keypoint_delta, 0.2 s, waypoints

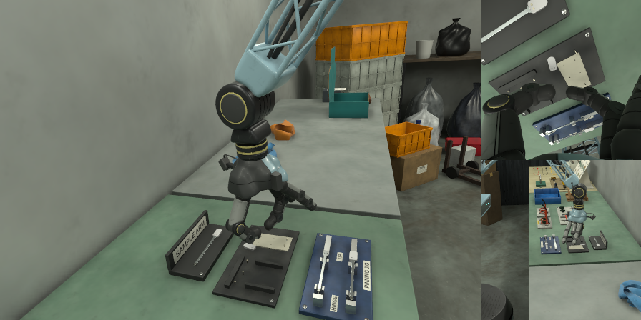R 17 383 568, 6 100 3, 76 -7 65, 16, tips 0 -21 158, 30 125 157, 0 18 160, -30 125 157. Camera 440, -3 36 93, 100 8 0

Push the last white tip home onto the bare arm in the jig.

R476509508498501496496500511t500501500i500500500m500499500r500500501
